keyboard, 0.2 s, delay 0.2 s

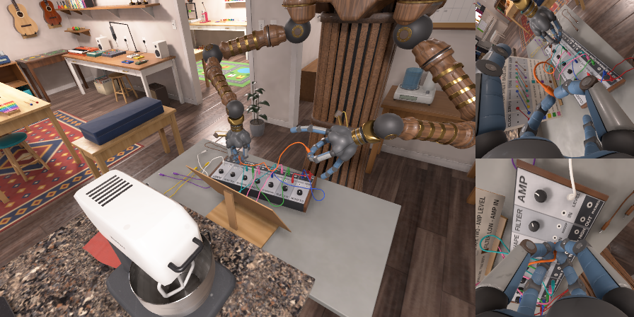R -55 758 1021, 0 100 0, 81 0 58, 4, tips 0 -11 178, 12 0 178, 0 13 178, -12 0 178. L 230 578 784, -73 58 38, 46 0 89, 3, tips 0 12 163, 115 0 177, 0 -11 163, -115 0 177. Base. Camera 879, -5 59 80, 100 9 0

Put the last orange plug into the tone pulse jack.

R> f6 s1 l1 x4 L> a1 s1 x3
